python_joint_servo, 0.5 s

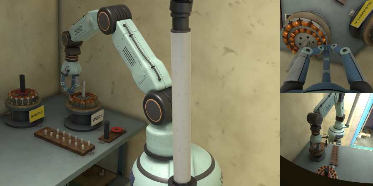R joints 45 38 78 6 57 -15, 422 -421 167, 3 -3 -100, 84 -54 4, 1, tips 0 -7 145, 6 5 145, -10 6 147. Torso joints 288. Base. Camera 6 1157 806, 5 -93 -37, -99 -8 7
arm.servo_j([0.778, 0.665, 1.356, 0.103, 0.990, -0.258])
arm.gripper.move(0.001)
arm.move_thumb(0.000, -0.007, 0.145)
arm.move_index(0.006, 0.005, 0.145)
arm.move_middle(-0.010, 0.006, 0.147)
torso.move(0.288)
base.move(0.000, 0.000, 0.000)

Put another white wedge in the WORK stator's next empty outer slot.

arm.servo_j([0.772, 0.688, 1.355, 0.104, 0.969, -0.254])
arm.gripper.move(0.000)
arm.move_thumb(0.000, -0.005, 0.146)
arm.move_index(0.000, -0.002, 0.141)
